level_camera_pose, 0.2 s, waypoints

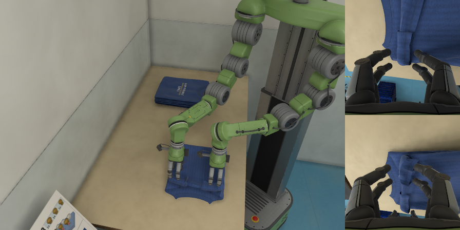R 23 1044 928, -3 99 -13, 19 13 97, 49, tips 19 -32 146, 18 32 147, -18 32 146, -18 -33 146. L 200 1046 893, -3 99 -12, 19 13 97, 49, tips 18 32 147, 18 -32 146, -18 -32 146, -18 32 147. Base. Camera 1130, 0 61 79, 100 -1 0
R506761482497599487519513597049t500500500i500500500m500500500r500500500 L550761473497599488519513597049t500500500i500500500m500500500r500500500 B500500500

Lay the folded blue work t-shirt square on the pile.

R507757487498599488519513597048i500501500 L551757478498599488519512597049i500499500
